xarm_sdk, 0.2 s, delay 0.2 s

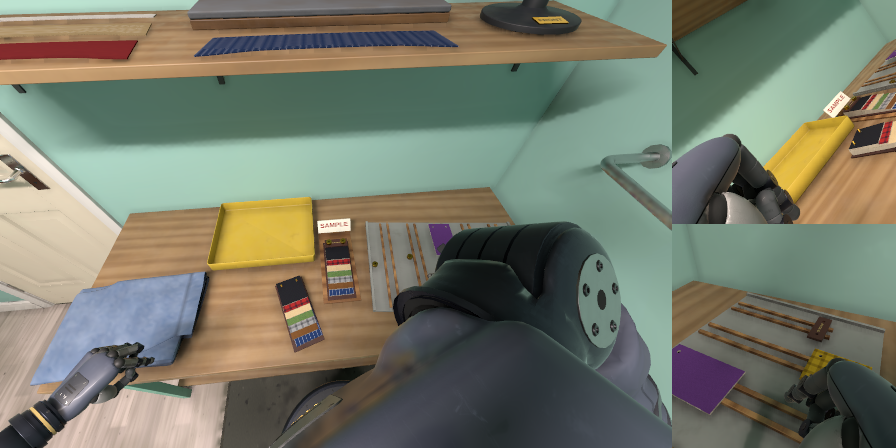R 146 -552 77, 45 -31 -84, -56 -83 0, 59, tips 15 -5 124, 15 95 127, 6 43 74, -10 40 66, -21 39 59. L 451 177 190, 18 -46 -87, -30 81 -50, 0, tips 21 -44 80, 18 -48 125, 6 -44 75, -10 -40 66, -22 -38 60. Base. Head -42 52. Camera 106 -49 795, 46 -41 -79, -67 -74 0
right.set_servo_cartesian([145.5, -552.0, 76.6, 180.0, -33.0, -34.1])
right.set_gripper_position(526)
right.move_thumb(15.1, -5.4, 124.3)
right.move_index(14.9, 94.6, 126.8)
right.move_middle(6.3, 43.4, 74.0)
right.move_ring(-10.0, 40.2, 65.7)
right.move_little(-21.5, 38.8, 59.4)
left.set_servo_cartesian([451.1, 177.0, 190.1, -150.3, 0.2, -159.4])
left.set_gripper_position(0)
left.move_thumb(21.5, -44.4, 80.2)
left.move_index(17.5, -47.9, 124.6)
left.move_middle(6.4, -43.8, 74.6)
left.move_ring(-10.3, -40.3, 66.0)
left.move_little(-22.1, -38.5, 60.1)
base.move(0.0, 0.0, 0.0)
head.move(-42.1, 51.9)

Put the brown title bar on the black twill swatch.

right.set_servo_cartesian([81.5, -632.6, 67.8, 179.7, -33.2, -37.4])
right.set_gripper_position(529)
right.move_thumb(15.2, -5.5, 124.3)
right.move_index(14.8, 98.9, 125.2)
right.move_middle(6.4, 43.3, 73.3)
right.move_ring(-10.0, 40.3, 65.8)
right.move_little(-21.5, 39.4, 59.2)
left.set_servo_cartesian([451.4, 176.5, 190.5, -150.3, 0.2, -159.4])
left.move_thumb(21.4, -44.3, 80.2)
left.move_index(17.5, -48.0, 124.7)
left.move_middle(6.6, -43.7, 74.3)
left.move_ring(-10.0, -39.6, 66.7)
left.move_little(-22.0, -38.4, 60.1)
base.move(-0.1, 0.0, 0.0)
